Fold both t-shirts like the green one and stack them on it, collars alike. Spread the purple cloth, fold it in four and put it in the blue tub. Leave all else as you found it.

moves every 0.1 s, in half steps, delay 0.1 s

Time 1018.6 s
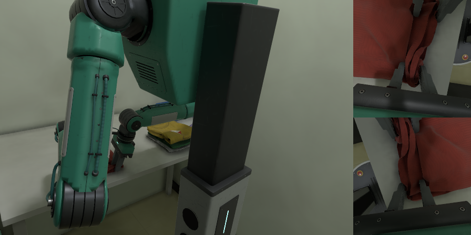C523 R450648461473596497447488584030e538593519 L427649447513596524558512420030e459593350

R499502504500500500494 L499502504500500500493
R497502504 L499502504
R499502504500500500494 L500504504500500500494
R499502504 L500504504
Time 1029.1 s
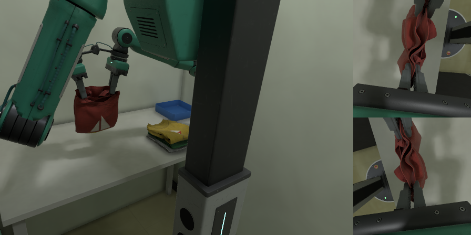C523 R442577488480597487446500584007e534550535 L420580473518598511554500416006e418566384

B497497433
B497496438
B498497448
B498498461
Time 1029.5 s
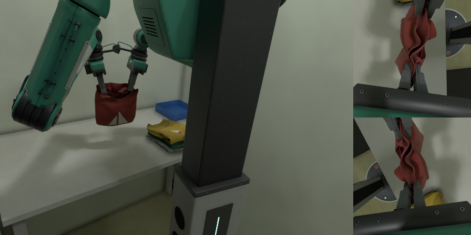C523 R459577501478597491463500593007e557550530 L434580491519598508537500407006e414566404

B499499477
hold
hold
hold
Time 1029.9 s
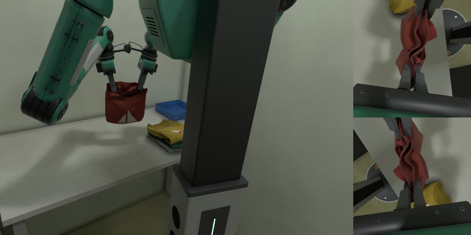C523 R466577506477597493471500596007e566550526 L441579498520598506529500404006e414566412

hold
hold
hold
hold
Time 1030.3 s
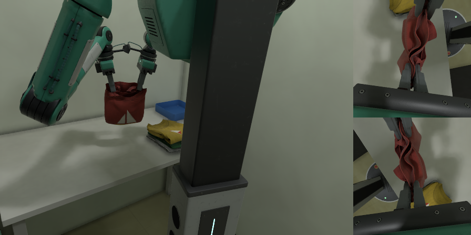C523 R466577505477597493471500596007e566550526 L440580498520598506529500404006e414566412

hold
hold
Re497518478
Re493542446
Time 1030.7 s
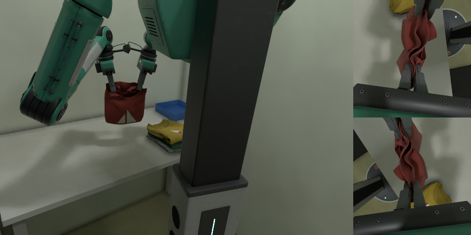C523 R466577505477597493471500596007e566550526 L440580498520598506529500404006e414566412

Re489554427
Re484552419
Re480548418
Re478542416
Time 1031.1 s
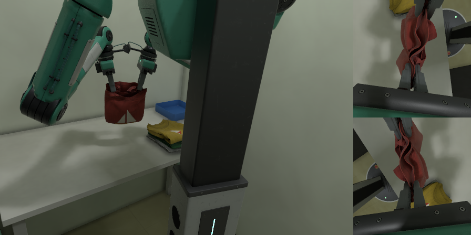C523 R466577505477597492470501596007e564561512 L440579498520598506529500404006e414566412

Re474536417
Re471530415
Re473522425
hold
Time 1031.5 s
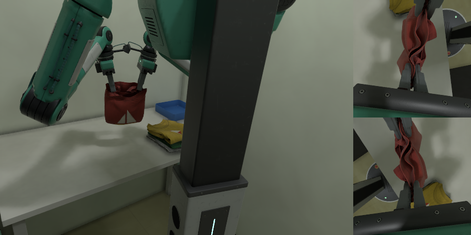C523 R466577506477597492471501596007e559569494 L440580498520598506529500404006e414566412

hold
hold
hold
hold
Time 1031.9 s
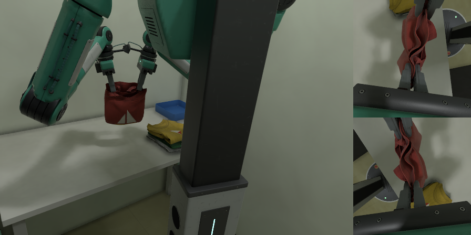C523 R466577505477597493471500596007e557570489 L440580498520598506529500404006e414566412

hold
R514500500500498500500e508504497 L514498498500498500500e489496505
R529500505500496500500 L530500500500496500500e481492510
R543500507500494500500 L545500503500494500500e484492516
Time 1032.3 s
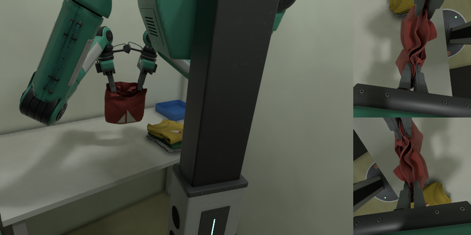C523 R466577506477597493470500595007e558570489 L441580498520598506530500405006e413565412

R554500509500492500500e552498526 L557500503500492500500e488494520
R560502511500490500500e571490550 L565500504500490500500e487494526
R564502512500490500500e581480565 L569500504500490500500e486492532
R564502512500490500500e585474566 L567502504500490500500e484492536
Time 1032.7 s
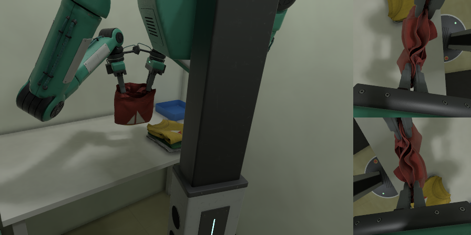C523 R477578508478597491465500593007e569570494 L452580499519598507536500407006e410564416

R564502512500490500500e587466566 L567502502500490500500e487492542
R564502512500490500500e583464554 L569502504500490500500e492492545
R564502512498490500500e576472531 L569502504500490498500e511502543
R564502510498490500500 L569502502500492498500
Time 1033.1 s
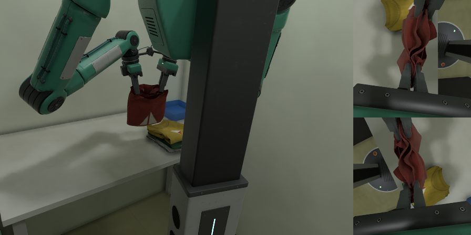C523 R492579511478597490457500590007e591562508 L468581500518598509544500410006e408562427

R564502510500490500500 L569500502500492500500
R564502512500490500500 L569500502502490500500
R564504512500490500500 L567502504502490500500
R562504511500490500500 L565502504500490498500
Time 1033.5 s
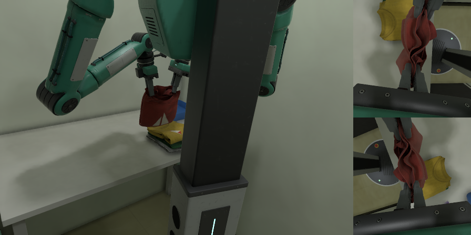C523 R506580514479597488450500587007e606558509 L483582501518598511550500413006e420567432

R562502511500490500500 L565500504500490498500
R562502512500490500500 L567502502500490500500
R562502511500488500500 L567502502500490500500
R560502511500490500500 L563500502500490500500
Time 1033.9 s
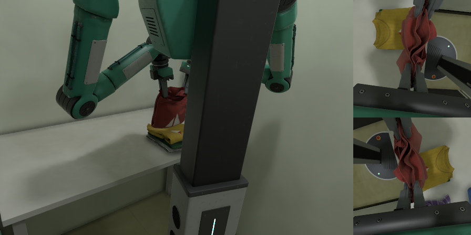C523 R517580517480597486445500583007e617553508 L496583502517598511556500417006e429570436

R554502509500492500500e551474490 L557500501500492500500
R541502505500492500500 L544500501500494500500
R529500505 L530500500500494500500
L514500498
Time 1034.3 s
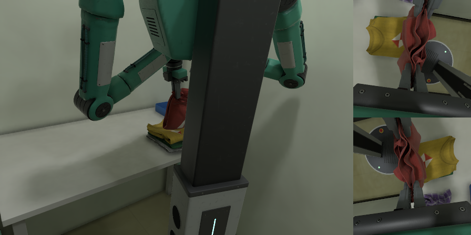C523 R529581520480597485439500579007e628547506 L508583503516598512561500420006e439572440

R502498498
hold
hold
R500498498502498500500
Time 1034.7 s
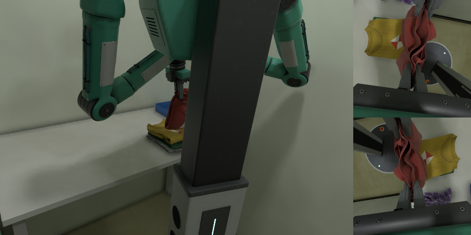C523 R531581520481597485439500579007e630545506 L510583503516598512562500421006e441572440

L500498498
hold
L496498497
hold
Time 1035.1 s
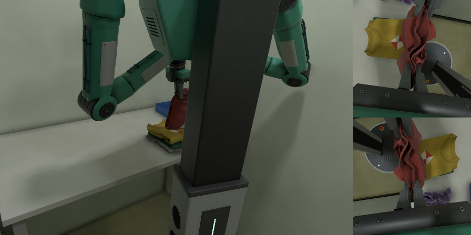C523 R531581520481597485438500578007e630545506 L510583503516598512562500421006e441572440

hold
hold
hold
hold
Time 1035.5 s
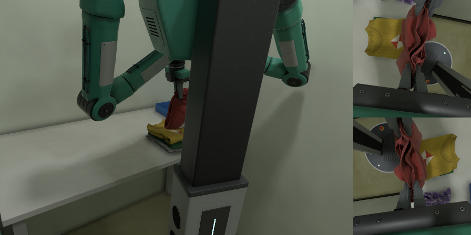C523 R531581520481597485438500578007e630545506 L510583503516598512562500421006e441572440

hold
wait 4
Re495506495
Re485526474
Re472546455
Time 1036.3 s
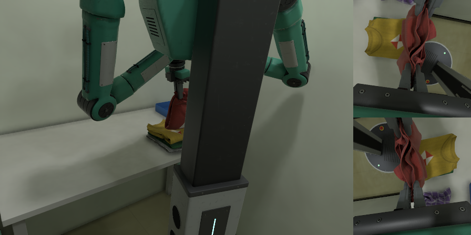C523 R531581520481597485438499578007e629548504 L510583503516598512562500421006e441572440

Re465552446
Re461552442
Re455550443
Re460540453 L500500498
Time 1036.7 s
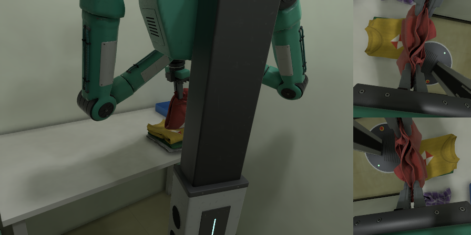C523 R531581520480597485438500578007e624556494 L510583503516598512562500421006e441572440

hold
R500500498
hold
hold
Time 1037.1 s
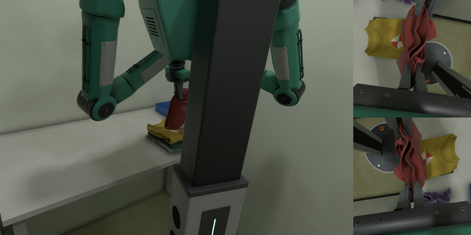C523 R531581520481597485438500578007e619561488 L510583503516598512562500421006e441572440

hold
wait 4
L500498496
R505502491 L505502491
R510508487e522486501 L510508487
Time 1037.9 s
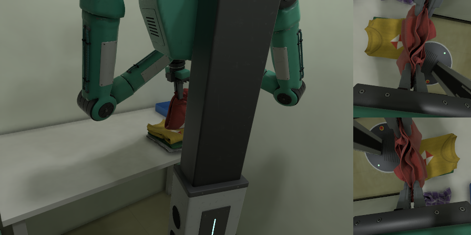C523 R531582520481597485438500578007e620561487 L510584503516598512562500421006e441572440

R516516482e537476504 L518516482502500500500
R520522479e538478495 L520522481
R518526480498500498500 L518528482
R512530484 L512532484500500498500
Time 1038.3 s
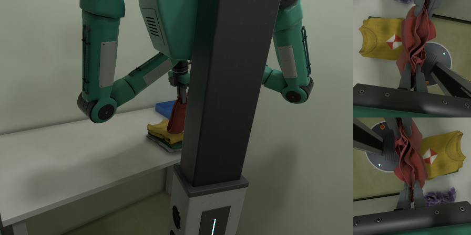C523 R535586516481597485438500578007e627557486 L514589500516598513562500421006e442573436

R505538489498500498500 L505536489500500496500
R501542494498500496500 L501540494498500496500
R498536498496498497500 L498534500495500495500
R495524505493498495500 L495526507493502495500
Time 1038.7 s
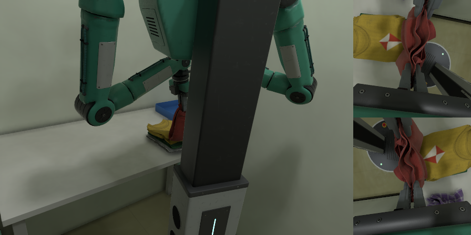C523 R536594515483597483438503578007e628557484 L515596498518598511562498421006e441573433

R486516516491498493500 L486518516491502493500
R477512525489496493500 L475512527491502491500
R471510530491496493500 L472510532491504491500
R473510529491496491500e457506546 L473510529491504493500
